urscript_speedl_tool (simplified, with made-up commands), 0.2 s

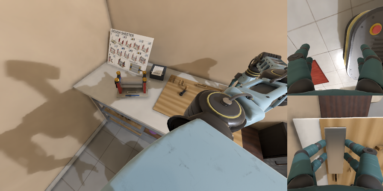R 607 486 433, 0 100 0, -48 0 -88, 37, tips 19 -26 130, 19 27 131, -19 28 131, -19 -26 131. L -239 981 -249, 0 100 0, 72 0 70, 112, tips 19 66 131, 19 -66 131, -19 -66 131, -19 66 131. Base. Head -44 52. Camera 1355, 0 78 62, 100 0 0

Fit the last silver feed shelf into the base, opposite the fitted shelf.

right: speedl(in_tool([0.001, 0.001, -0.003, 0.00, 0.00, 0.00]), a=5)
right: rq_move(203)
right: set_thumb([0.000, 0.000, 0.000])
right: set_index([0.000, 0.000, 0.000])
right: set_middle([0.000, 0.000, 0.000])
right: set_ring([0.000, 0.000, 0.000])
left: speedl(in_tool([0.000, 0.000, 0.000, 0.00, 0.00, 0.00]), a=5)
left: rq_move(0)
left: set_thumb([0.000, 0.000, 0.000])
left: set_index([0.000, 0.000, 0.000])
left: set_middle([0.000, 0.000, 0.000])
left: set_ring([0.000, 0.000, 0.000])
set_base([0.000, 0.000, 0.00])
set_head([0.00, 0.00])
